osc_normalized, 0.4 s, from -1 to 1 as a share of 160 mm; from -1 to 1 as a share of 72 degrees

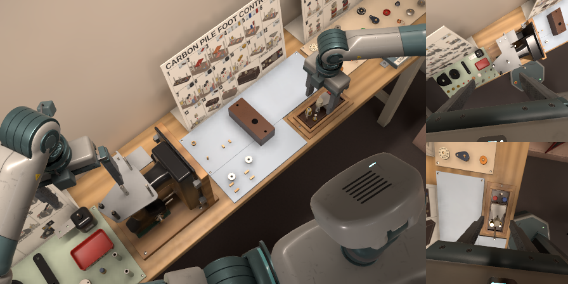R 538 -202 73, 0 0 -100, -94 -34 0, 74. L 361 451 400, 0 0 -100, 0 -100 0, 128. Base. Camera -54 238 1260, 44 -7 -90, -33 -94 -9

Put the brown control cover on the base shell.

[0.040, 0.225, 0.151, 0.000, 0.001, 0.242, -0.15, 0.000, -0.002, 0.001, 0.000, 0.000, 0.000, -1.00, 0.000, 0.000, 0.000]
